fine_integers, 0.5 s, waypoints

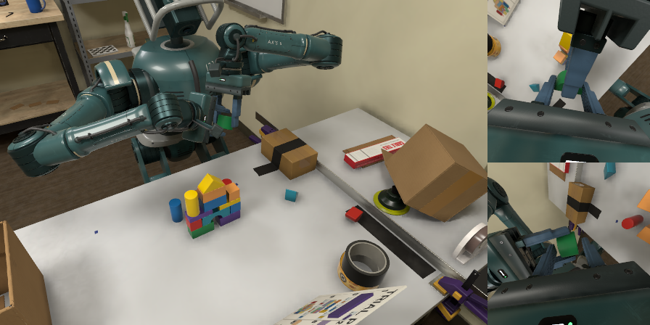R 340 -18 286, -31 78 -54, 34 -44 -83, 50. L 332 -2 282, 24 -24 -94, -89 -44 -12, 47. Base. Camera 999 -353 744, -67 41 -63, 52 85 0
34017,-1758,28636,-20723,-5585,1339,4965,33214,-241,28222,25552,-16260,5180,4674,0,0,0

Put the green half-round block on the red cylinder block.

34017,-1785,28681,-20806,-5586,1350,965,33236,-269,28302,25552,-16261,5182,3731,-48,0,1
